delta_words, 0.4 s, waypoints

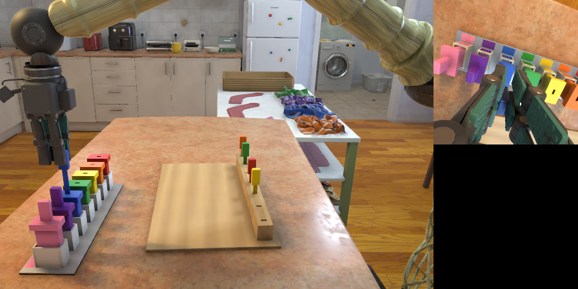R -318 272 693, -1 100 0, 0 0 100, 11. Base. Camera 454, 0 34 94, 100 -1 0

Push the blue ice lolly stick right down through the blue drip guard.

R down 17 tipaway 0 close 11 B500500500
